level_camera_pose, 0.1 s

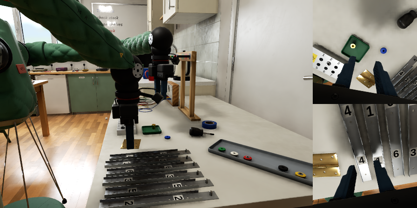R -79 240 535, 0 100 0, 15 0 -99, 34. L 15 143 747, -1 100 0, 49 1 -87, 35. Camera 294, 0 23 97, 100 1 0
R480560384500600500515500401034 L504536437499600500549501413035

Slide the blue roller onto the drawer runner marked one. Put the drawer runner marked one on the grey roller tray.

R475561378500600500516500401034 L507546429500600500551500414035
